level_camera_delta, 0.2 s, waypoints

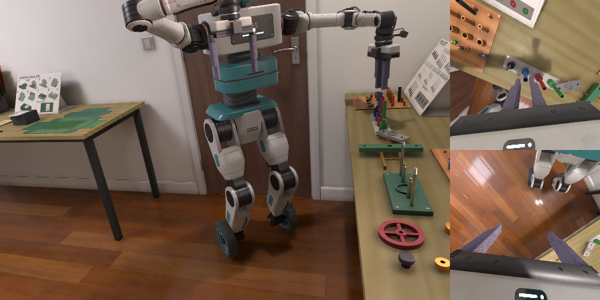R 14 188 1109, 0 100 0, 91 0 42, 128. L 611 366 1362, 0 100 0, 29 0 -96, 24. Base. Camera 1264, -5 39 92, 99 13 0

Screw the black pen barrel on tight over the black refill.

R500500500 L530477534500468501500 B500500500
